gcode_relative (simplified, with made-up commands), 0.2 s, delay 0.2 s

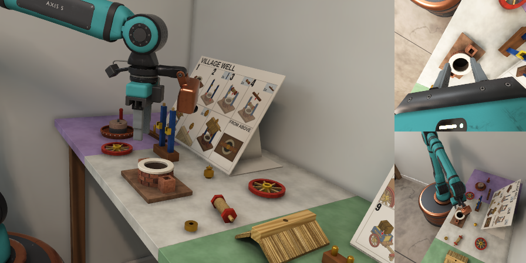R 377 -339 127, 0 1 -100, 75 66 1, 46. Camera -80 -1075 396, 62 73 -29, 77 -63 8

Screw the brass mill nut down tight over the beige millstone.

G91 G1 X-6.5 Y-53.0 Z-17.8 A-0.1 B0.0 C2.9 S45.9
